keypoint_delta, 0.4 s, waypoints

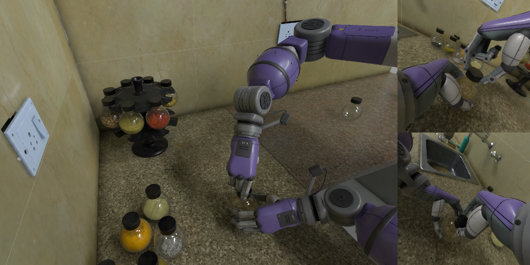R 98 435 377, 0 100 1, -33 1 -94, 20, tips 14 21 124, 16 68 125, 7 44 63, -10 42 56. L 102 492 379, -53 51 68, 79 0 61, 63, tips 14 -9 124, 21 -86 126, 4 -87 125, -12 -82 121. Camera 534, -2 56 83, 100 4 0

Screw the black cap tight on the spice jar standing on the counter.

R499500500500500482502500513t504520495i502480494m500501499r500501500 L500500500488500492511500509t502477497i499513499m500508499r501504500
